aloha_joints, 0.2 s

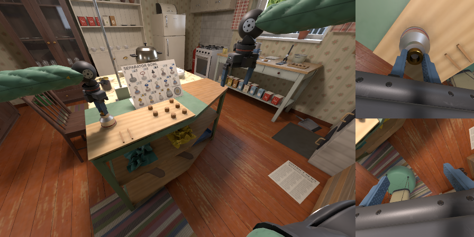R joints -15 126 23 119 123 -78 37, 602 -399 1054, 0 0 -100, 0 -100 0, 110. L joints 102 51 -99 106 -83 88 -165, 755 258 892, 0 0 -100, -64 -77 0, 30. Torso joints 487. Camera 139 -20 1262, 77 -18 -62, -23 -97 0
[1.782, 0.898, -1.722, 1.856, -1.442, 1.542, -2.886, 0.28, -0.256, 2.197, 0.405, 2.074, 2.147, -1.359, 0.651, 1.00, 0.487]

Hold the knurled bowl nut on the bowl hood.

[1.781, 0.898, -1.723, 1.855, -1.442, 1.542, -2.886, 0.41, -0.256, 2.198, 0.405, 2.074, 2.147, -1.360, 0.651, 1.00, 0.487]
